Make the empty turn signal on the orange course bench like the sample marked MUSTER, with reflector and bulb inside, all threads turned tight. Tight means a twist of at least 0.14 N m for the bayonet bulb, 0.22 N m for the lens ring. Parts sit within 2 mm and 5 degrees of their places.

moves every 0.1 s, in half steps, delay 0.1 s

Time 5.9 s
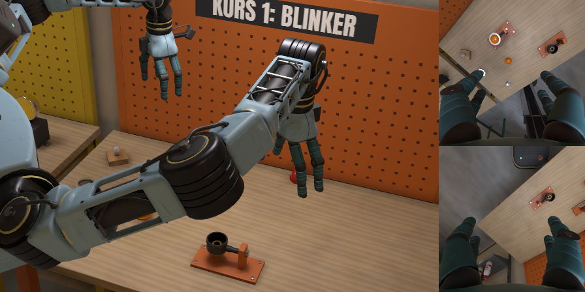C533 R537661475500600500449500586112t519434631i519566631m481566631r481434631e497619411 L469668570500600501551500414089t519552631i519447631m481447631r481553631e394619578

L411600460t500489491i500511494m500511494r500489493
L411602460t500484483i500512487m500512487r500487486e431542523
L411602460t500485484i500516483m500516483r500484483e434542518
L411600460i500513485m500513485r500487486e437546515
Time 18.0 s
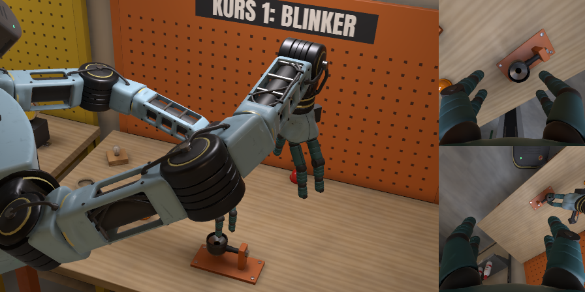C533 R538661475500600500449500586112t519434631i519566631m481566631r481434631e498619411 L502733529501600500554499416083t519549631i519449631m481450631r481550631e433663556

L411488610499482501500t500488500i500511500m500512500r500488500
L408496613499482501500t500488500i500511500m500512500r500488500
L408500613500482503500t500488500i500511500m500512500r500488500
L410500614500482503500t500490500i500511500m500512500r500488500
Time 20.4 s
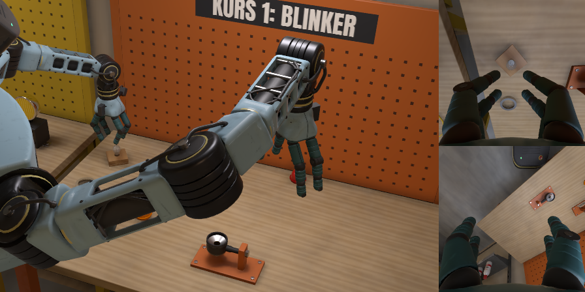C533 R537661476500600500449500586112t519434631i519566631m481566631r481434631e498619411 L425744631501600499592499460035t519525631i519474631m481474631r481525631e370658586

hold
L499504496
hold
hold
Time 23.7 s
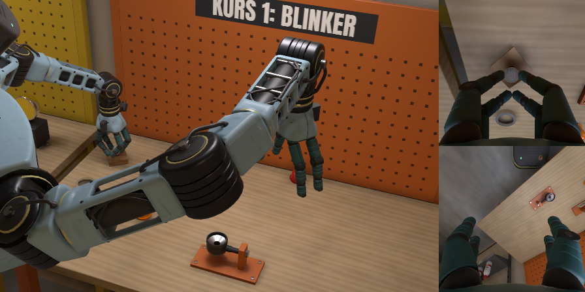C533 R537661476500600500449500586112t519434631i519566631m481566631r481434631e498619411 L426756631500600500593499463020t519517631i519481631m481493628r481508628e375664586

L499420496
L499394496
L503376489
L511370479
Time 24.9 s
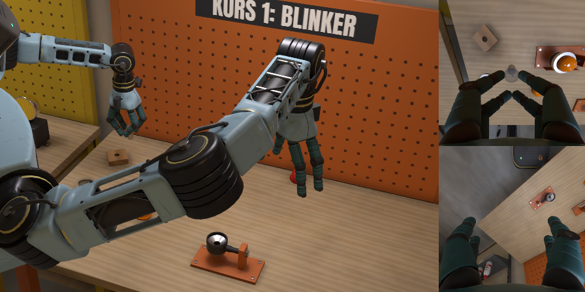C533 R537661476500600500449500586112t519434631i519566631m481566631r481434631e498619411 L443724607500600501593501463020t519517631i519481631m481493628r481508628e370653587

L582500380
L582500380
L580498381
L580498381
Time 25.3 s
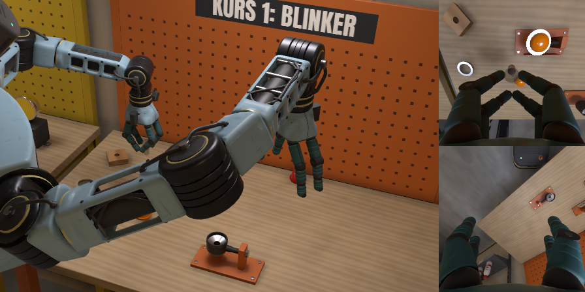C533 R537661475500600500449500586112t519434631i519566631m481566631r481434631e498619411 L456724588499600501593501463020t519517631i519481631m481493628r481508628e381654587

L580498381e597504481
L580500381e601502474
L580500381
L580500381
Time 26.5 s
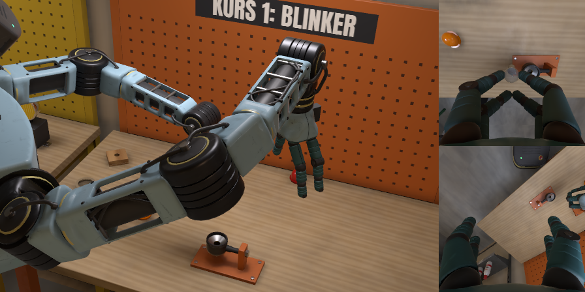C533 R537661475500600500449500586112t519434631i519566631m481566631r481434631e498619411 L496725531499600501593502463020t519517631i519481631m481493628r481508628e428658563

L536574445
L518574472
L503554492
hold
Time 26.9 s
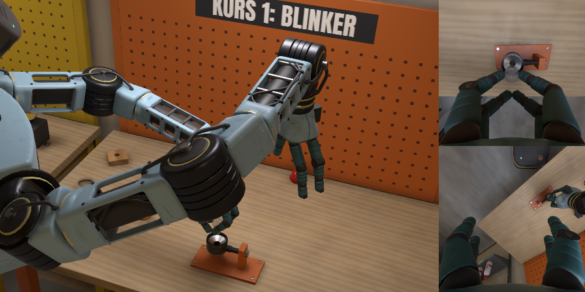C533 R538661475500600500449500586112t519434631i519566631m481566631r481434631e498619411 L504735519499600501593502463020t519517631i519481631m481493628r481508628e436663550

hold
hold
hold
hold
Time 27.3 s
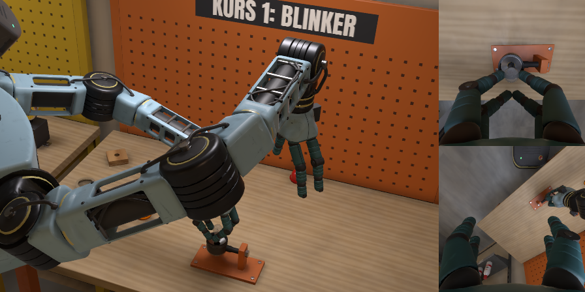C533 R537661475500600500449500586112t519434631i519566631m481566631r481434631e498619411 L504739519500600501593501463020t519517631i519481631m481493628r481508628e436665550

hold
hold
L496500504
L494500505
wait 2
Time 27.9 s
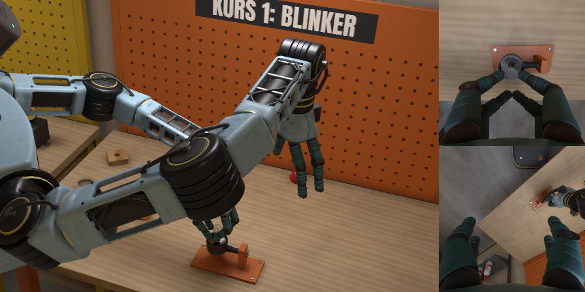C533 R538661475500600500449500586112t519434631i519566631m481566631r481434631e498619411 L504739520500600501593501463020t519517631i519481631m481493628r481508628e436665550

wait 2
L497500500
L497504500499500499500
L496508498
L497512500
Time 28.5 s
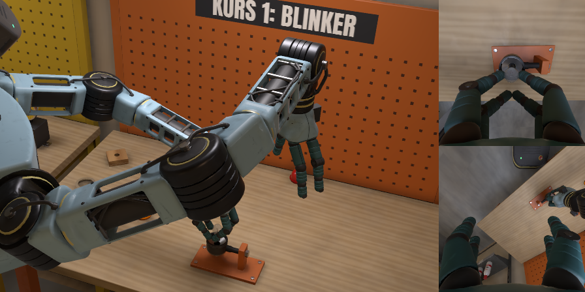C533 R538661475500600500449500586112t519434631i519566631m481566631r481434631e498619411 L504739520500600501593500463020t519517631i519481631m481493628r481508628e436666550

L497512500
L497512500
L496510498
L497510500
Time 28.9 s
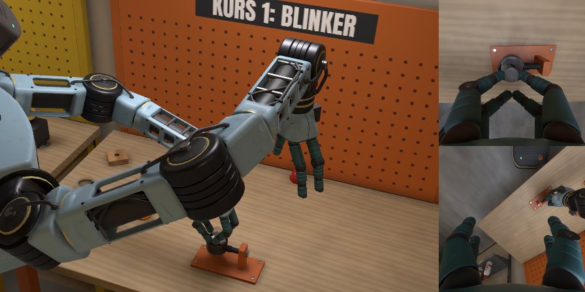C533 R538661475500600500449500586112t519434631i519566631m481566631r481434631e498619411 L504742520500600500593500463020t519517631i519481631m481493628r481508628e436667550

L497512500
L497512500
L496512501
L496512501
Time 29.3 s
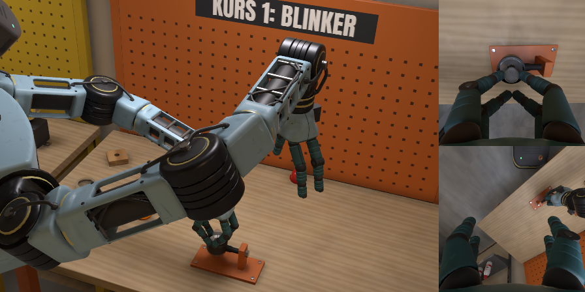C533 R537661475500600500449500586112t519434631i519566631m481566631r481434631e498619411 L504744520500600500593500463020t519517631i519481631m481493628r481508628e436668549

L496510501
hold
L497498500
hold
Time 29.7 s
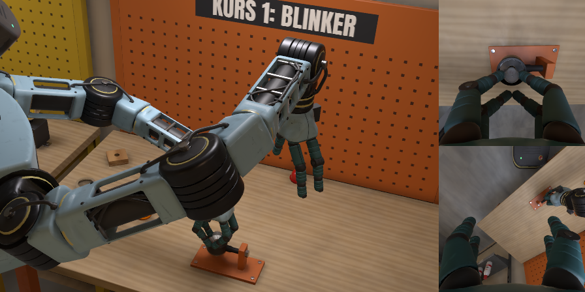C533 R537661475500600500449500586112t519434631i519566631m481566631r481434631e498619411 L504745520500600500593500463020t519517631i519481631m481493628r481508628e436668549

hold
hold
hold
hold
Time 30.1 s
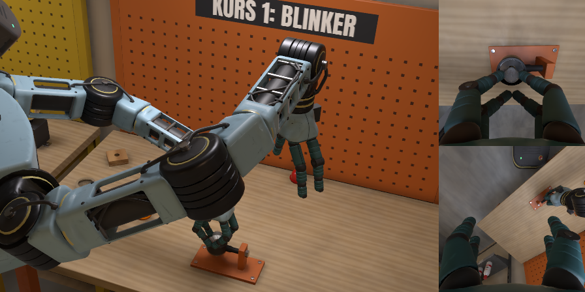C533 R537661475500600500449500586112t519434631i519566631m481566631r481434631e498619411 L504745520500600500593500463020t519517631i519481631m481493628r481508628e436668549

L491500503500530500500t500491497i500515495m500503499r500497499
L489500505500562500500t500484493i500525489m500512493r500487493
L486500508500586500500t500479490i500533483m500520488r500480488
L484500509499596501500
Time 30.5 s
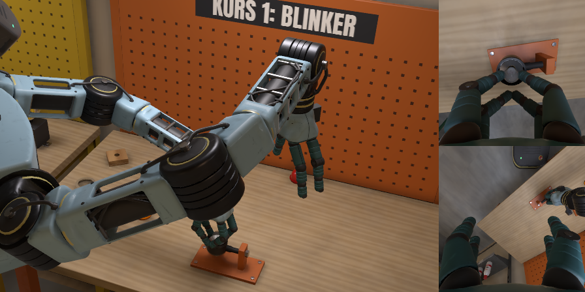C533 R538661475500600500449500586112t519434631i519566631m481566631r481434631e498619411 L503745520500600500584500446019t519516631i519482631m481495627r481506627e436668549

L484498512499598501500t500479491i500534482r500481489
L487500515500600500500
L490500515499600499500
L491500517499600499500
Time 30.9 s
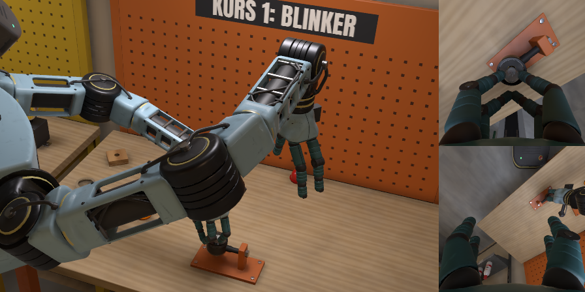C533 R538661475500600500449500586112t519434631i519566631m481566631r481434631e498619411 L502745522500600500543500410018t519516631i519482631m481495627r481505627e434667552

L494500517500600500500
L497500517500598500500
L498500515500588500500
L500500514500576500500
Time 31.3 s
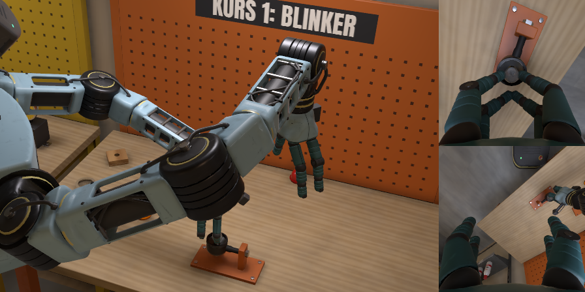C533 R537661475500600500449500586112t519434631i519566631m481566631r481434631e498619411 L501745525500600500489500401018t519516631i519482631m481495627r481505627e434667554

L500498511500564500500
L501498510500556500500
L500498508500548500500
L501498507500540500500
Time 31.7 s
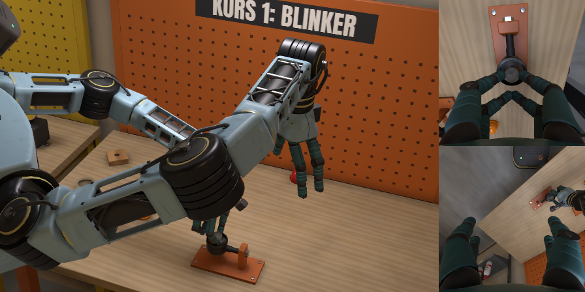C533 R537661475500600500449500586112t519434631i519566631m481566631r481434631e498619411 L501745526500600500455500411018t519517631i519483631m481495627r481505627e433666554

L500498506500528500500
hold
hold
hold
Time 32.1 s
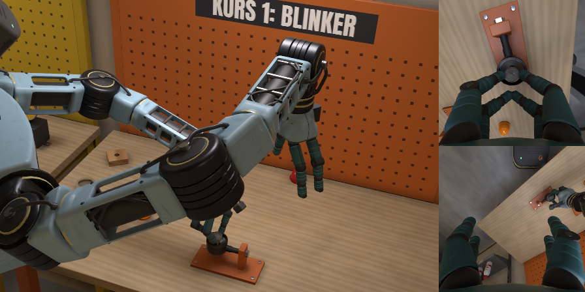C533 R537661475500600500449500586112t519434631i519566631m481566631r481434631e498619411 L502745527500600500442500418018t521517631i519483631m481495627r481505627e434666554

hold
Lt499483493i501525488m500514492r500486492
Lt499494498i500509497m500505498r500495498
L496496501t500501500i500499500m500499500r500501500
L496492501
L494478503499498499500t500502500i500497500m500498500r500502500
L491462505499492499500t500504500i500496500m500494500r500506500
L475450518499480499500t499511499i500490499m500484502r500516502
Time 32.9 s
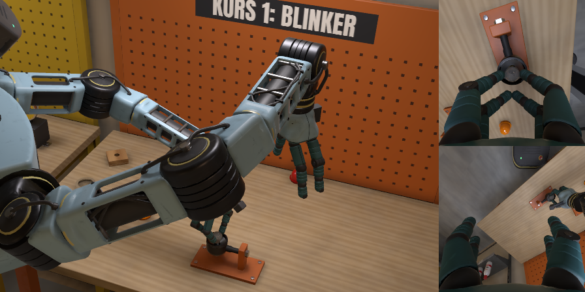C533 R538661475500600500449500586112t519434631i519566631m481566631r481434631e498619411 L502744527500600500442500419023t521520631i519481631m481493628r481508628e433666554

L458450534500468500500t498508500i500492500m500483503r500517503
L439464552500460500500i500495500m500486503r500513503
L426478564500456500500r500508501
L418494571499456501500m500495501r500504501
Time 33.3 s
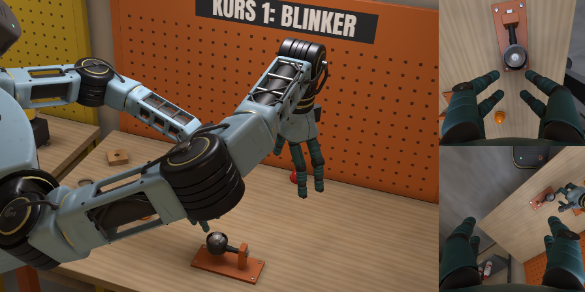C533 R538661475500600500449500586112t519434631i519566631m481566631r481434631e498619411 L497736531501600500454500411040t519528631i519473631m481477630r481523630e429662562

L417504572499454501500
L417508572500454503500
L416510571500454503500r500501500
L416512571500454503500
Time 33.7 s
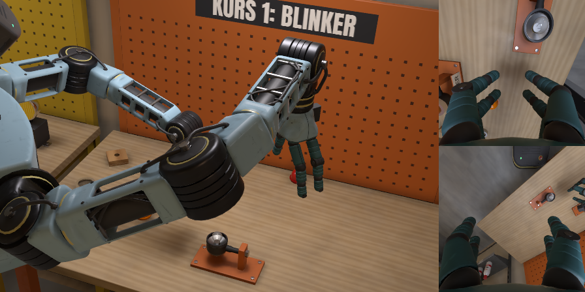C533 R537661475500600500449500586112t519434631i519566631m481566631r481434631e498619411 L485736543501600500478500403040t519529631i519472631m481473631r481527631e416660574

L416512571499456501500
L417512572499456501500
L417514569499456501500
L418520571501454501500
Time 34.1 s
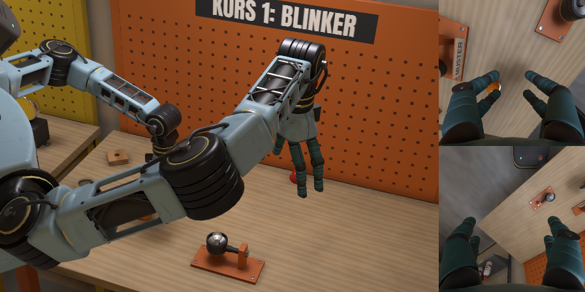C533 R537661475500600500449500586112t519434631i519566631m481566631r481434631e498619411 L471738554501600499503499400040t519529631i519472631m481472631r481528631e402660582

L423528567501454501500
L433542557501454501500
L446552545499456501500
L464558528500456503500e482514501
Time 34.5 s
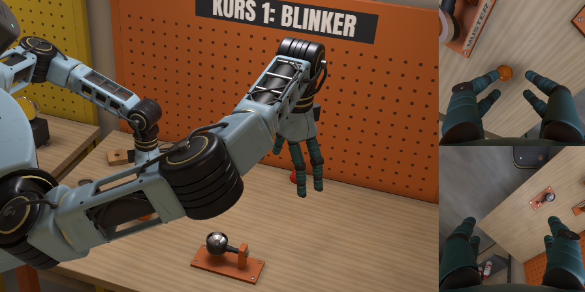C533 R537661475500600500449500586112t519434631i519566631m481566631r481434631e498619411 L459742566501600500528499404040t519529631i519472631m481472631r481528631e389660585

L481552515500458500500e500516497
L493536504500470500500e506510497
hold
hold
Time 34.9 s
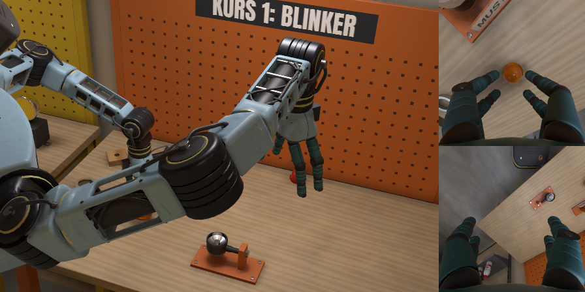C533 R537661475500600500449500586112t519434631i519566631m481566631r481434631e498619411 L455751569500600499549499413040t519529631i519472631m481472631r481528631e387663585

hold
hold
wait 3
L500498497
hold
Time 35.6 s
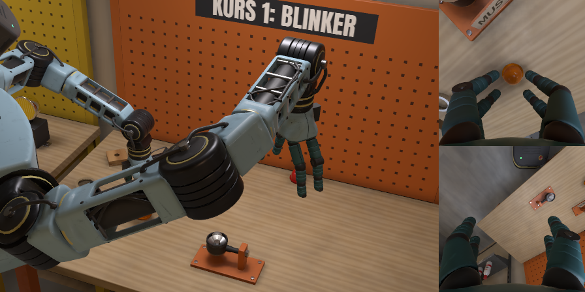C533 R537661475500600500449500586112t519434631i519566631m481566631r481434631e498619411 L455752569501600499551499414040t519529631i519472631m481472631r481528631e387663585

hold
hold
L497522494503498500500
L496546493
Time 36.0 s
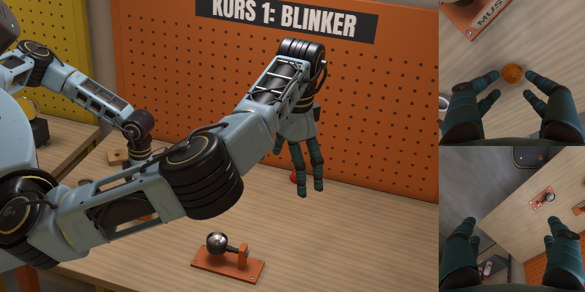C533 R537661475500600500449500586112t519434631i519566631m481566631r481434631e498619411 L455752569501600499551499414040t519529631i519472631m481472631r481528631e387663585

L496560493
L499556496
L496538498
L497520497
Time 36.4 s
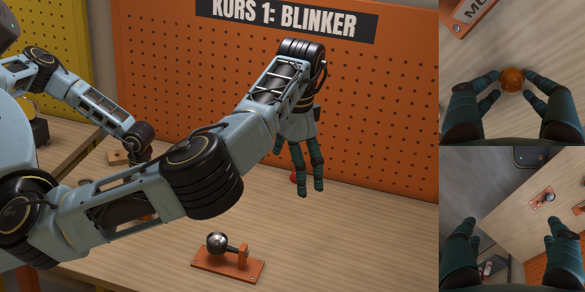C533 R537661475500600500449500586112t519434631i519566631m481566631r481434631e498619411 L455761569500600500552500415040t519529631i519472631m481472631r481528631e390666584

hold
L499500499t500494500i500506500m500506500r500494500
Lt500488500i500512500m500512500r500488500
Lt500498500i500503500m500503500r500498500
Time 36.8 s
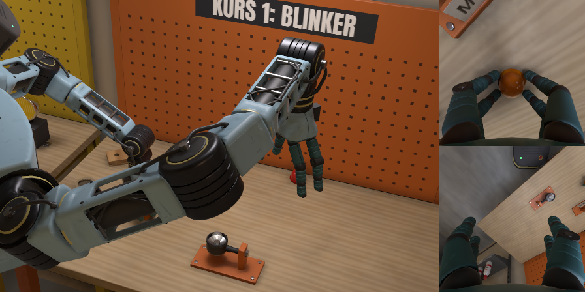C533 R537661475500600500449500586112t519434631i519566631m481566631r481434631e498619411 L455762568500600500552500415034t519525631i519475631m481475631r481525631e391668584

Lt500495499i500508498m500508498r500492498
Lt500493498i500510497m500511497r500490497
Lm500511497
Li500509497
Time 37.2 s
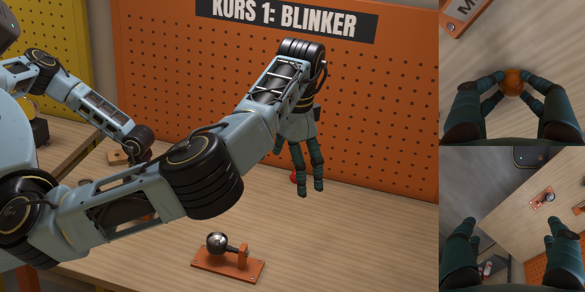C533 R537661475500600500449500586112t519434631i519566631m481566631r481434631e498619411 L455762568500600500552500415023t519520631i519481631m481481631r481519630e391668584

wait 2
L499480499
L499458499499500501500
L502426496499494501500
L507404490500488503500
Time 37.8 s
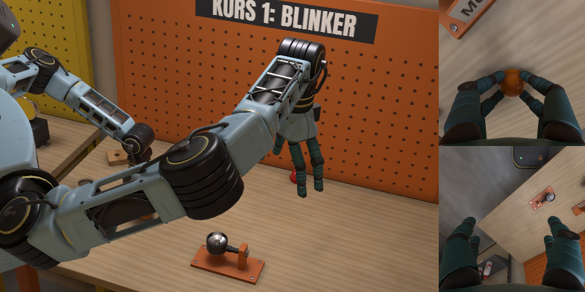C533 R537661475500600500449500586112t519434631i519566631m481566631r481434631e498619411 L455760568500600500552500415022t519520631i519481631m481481631r481519631e390667584

L525392477501482501500
L544394459501480501500
L567414440499478501500e564476489
L585438424499478501500e593488476
